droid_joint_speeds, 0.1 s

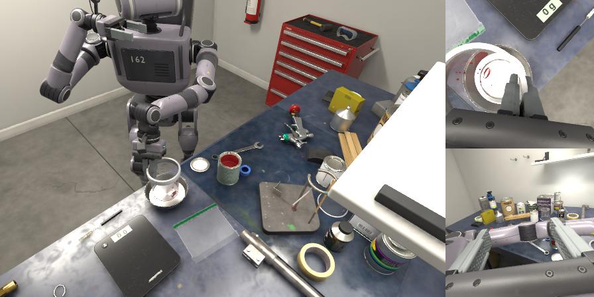R joints 73 17 -22 139 -105 74 31, 270 2 1323, 24 97 -7, 97 -24 5, 94. L joints 85 2 -67 42 -123 84 25, 662 87 1008, 37 -1 -93, -18 -98 -6, 9. Torso joints 391. Camera 1216 273 1668, -72 6 -69, 1 100 7

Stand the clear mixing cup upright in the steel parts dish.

[0.00, 0.00, 0.00, 0.00, 0.00, 0.00, 0.00, 0.00, -0.05, 0.01, -0.02, 0.01, -0.01, -0.05, 0.01, 1.00, 0.000]
